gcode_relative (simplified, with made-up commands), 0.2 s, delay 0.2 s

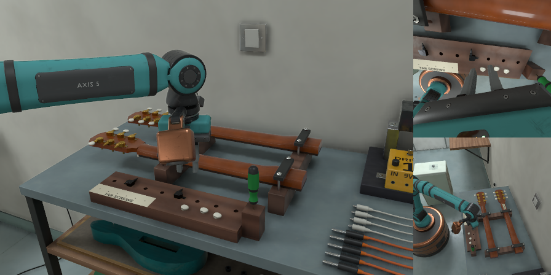R 612 -485 124, -2 0 -100, 29 -96 -1, 26. Base. Camera -72 -845 555, 83 37 -42, 39 -92 -4

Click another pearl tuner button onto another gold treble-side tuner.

G91 G1 X-9.8 Y-15.0 Z-11.2 A0.4 B-0.5 C-8.3 S25.9
